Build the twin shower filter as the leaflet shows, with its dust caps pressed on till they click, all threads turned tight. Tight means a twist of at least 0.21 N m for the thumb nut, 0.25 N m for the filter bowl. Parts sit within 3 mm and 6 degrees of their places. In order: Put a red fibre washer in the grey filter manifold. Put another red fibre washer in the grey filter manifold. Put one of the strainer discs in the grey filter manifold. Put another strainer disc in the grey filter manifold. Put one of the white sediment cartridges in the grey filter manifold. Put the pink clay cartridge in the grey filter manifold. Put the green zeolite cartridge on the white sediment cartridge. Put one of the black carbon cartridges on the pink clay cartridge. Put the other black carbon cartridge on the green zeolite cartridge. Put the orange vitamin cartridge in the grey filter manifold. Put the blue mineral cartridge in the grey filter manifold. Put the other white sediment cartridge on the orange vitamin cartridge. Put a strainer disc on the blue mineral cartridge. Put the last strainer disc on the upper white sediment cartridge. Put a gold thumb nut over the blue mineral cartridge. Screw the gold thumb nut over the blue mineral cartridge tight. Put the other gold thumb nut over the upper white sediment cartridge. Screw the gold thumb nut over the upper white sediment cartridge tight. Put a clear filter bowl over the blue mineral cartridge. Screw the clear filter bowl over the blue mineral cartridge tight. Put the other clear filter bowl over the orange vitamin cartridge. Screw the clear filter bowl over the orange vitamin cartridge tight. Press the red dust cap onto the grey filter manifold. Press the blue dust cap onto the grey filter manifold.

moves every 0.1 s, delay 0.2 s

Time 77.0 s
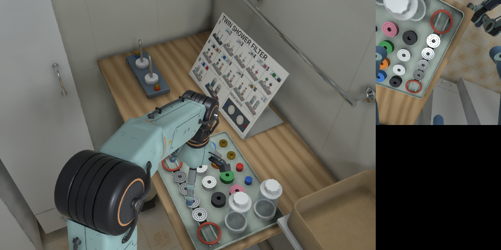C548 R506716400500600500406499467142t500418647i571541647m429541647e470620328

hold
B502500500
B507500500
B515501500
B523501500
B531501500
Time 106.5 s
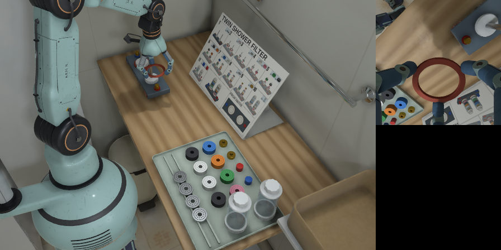C548 R470727523500600500565500576069t500459646i537521647m462522647e423621464

R491506543501473500500
R490509543501474500500
R490510541501477500500
R491510537500482500500
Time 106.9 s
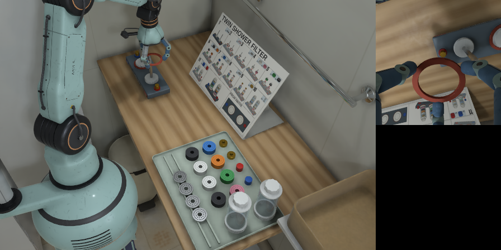C548 R467729541499600499530501596069t500459646i537521647m462522647e426625474

R494509527500490500500
R496508517
R498504507
hold
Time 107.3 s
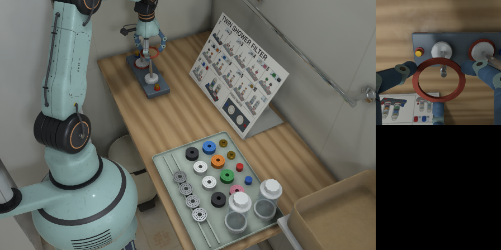C548 R463733555499600499508501600069t500459646i537521647m462522647e428632485

R500500500501500500500
R500500500
R500501500
R500508500
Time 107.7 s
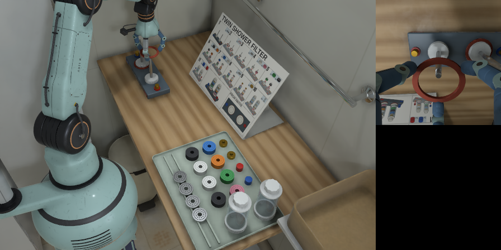C548 R463734556499600500508500600069t500459646i537521647m462522647e428633486

R499516499
R499523499
R500528500
R500531500
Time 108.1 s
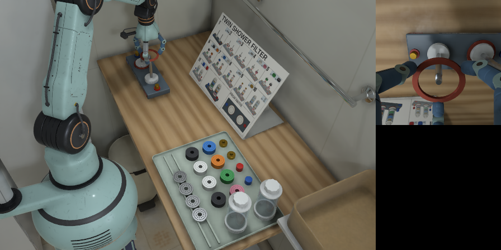C548 R463739556499600500508500600069t500459646i537521647m462522647e429634487

R500531501
R500530500
R500528500
R499523500
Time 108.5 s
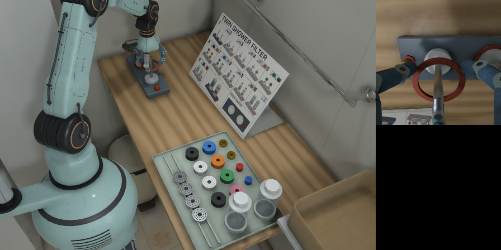C548 R463752556499600500508500600069t500459646i537521647m462522647e431638492

R499516500
R500508500
hold
hold
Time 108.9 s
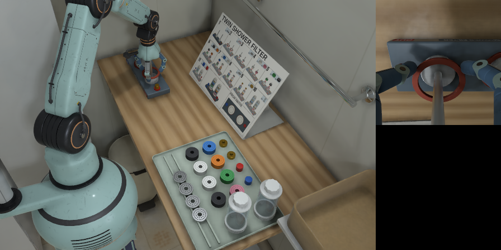C548 R462761556499600500508500600069t500459646i537521647m462522647e433642496

R500500499
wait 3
Rt500503499i497498499m504497499
Rt500501500i499500500m500500501
Rt500498500i502501500m498501500
Rt500496500i504502500m496502500
Rt500492500i506503500m495503499
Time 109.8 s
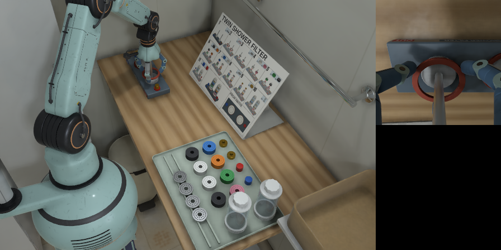C548 R463761556499600500508500600071t500458646i537521647m461522647e433642497

hold
Rm499501500
Rt500499500
hold
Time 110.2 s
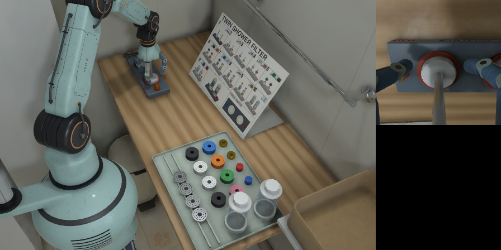C548 R463761556499600500508500600083t500451647i542524647m456525646e433642497

hold
R500491500
R500482500
R500473499
R500469499
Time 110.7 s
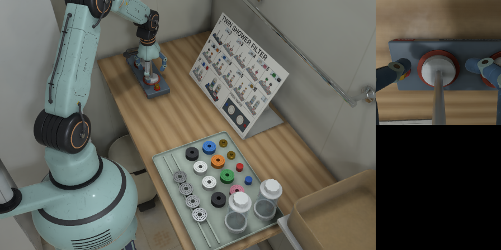C548 R463757556499600500508500600083t500451647i543525647m457525647e432641495

R500467500
R500468500
R501473499
R501481496
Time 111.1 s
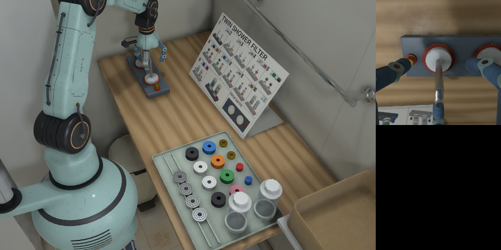C548 R462745556499600500508500600083t500451647i543525647m457525647e430636491

R503492485
R505500473500502500500
R507506459500503500500
R508508451500504500500
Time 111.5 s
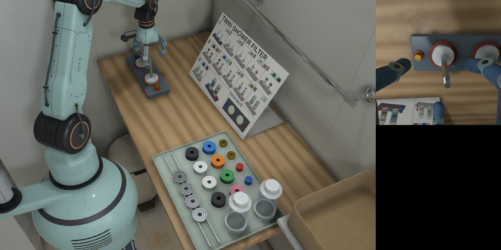C548 R464739549499600500509500600083t500451647i543525647m457525647e428631484

R508509448499505500500
R509509448499505500500
R509509448499506500500
R509508448500507500500
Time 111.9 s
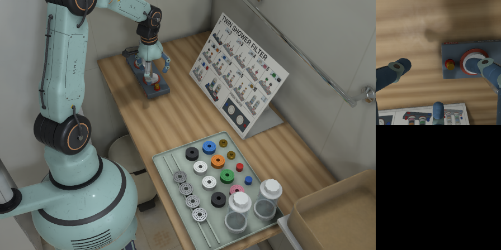C548 R467742530499600500515500599083t500451647i543525647m457525647e428626476

R510508447500507500500
R511507447499507500500
R513506449499507499500
R516506450499507499500
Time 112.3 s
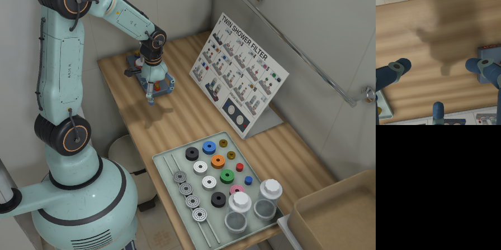C548 R472746507499600501525499597083t500451647i543525647m457525647e427622466

R518509449499507500500
R519511450499507500500
R518513450499507500500
R517514450499506499500
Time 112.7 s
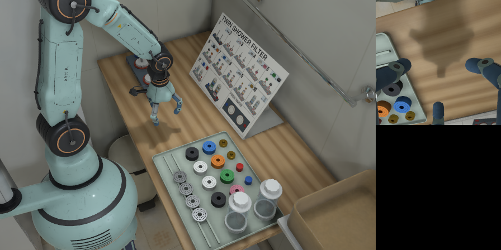C548 R479749485499600501535499594083t500451647i543525647m457525647e428620460

R517515450499506499500
R516516450499506500500
R516516451498506500500
R515516452498505499500
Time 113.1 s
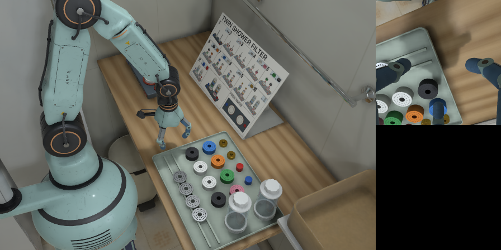C548 R486755463499600501544499590083t500451647i543525647m457525647e436621456

R513516456499504499500
R511514462499503500500
R508512472499502500500
R506509483
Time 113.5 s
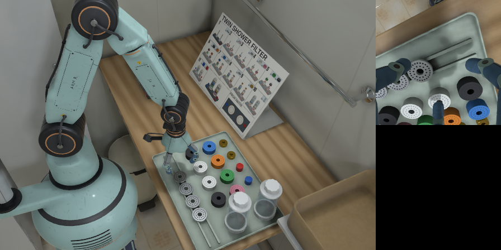C548 R493763442500600501550500586083t500451647i543525647m457525647e450624447

R503504492
hold
hold
hold
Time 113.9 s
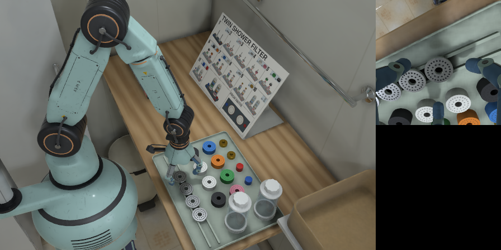C548 R494765437500600500551500586083t500451647i543525647m457525647e454626445

R500502500500501500500t500512500i490494500m510494500
R500502501500503500500t500509499i489494499m511494499
R500502501500504500500t500504500i497498500m503498500
R500503501500504500500t500504500i496498500m504498500
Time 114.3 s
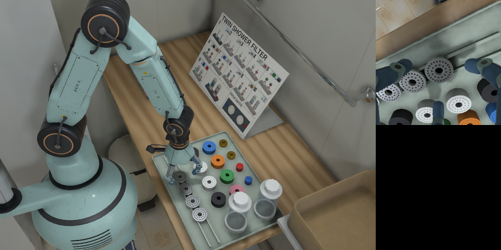C548 R494765437500600500552500585074t500456647i539522647m461523647e454626445

R499503500500504500500t500514498i484491496m516491496
R500503500500504500500t500504500i497498500m503498500
R500505500500503500500t500511497i486492496m514492496
R500507500500502500500t500494501i507504502m494504502
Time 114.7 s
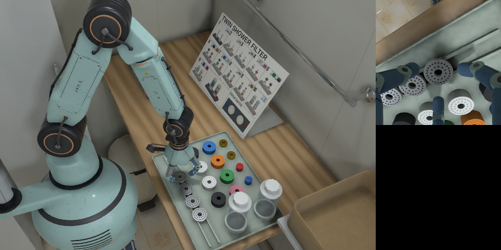C548 R494767437500600500558500581046t500468645i526515645m474515645e455626446

R500508500
R500509500t500493502i508505502
R500509500
R500509500
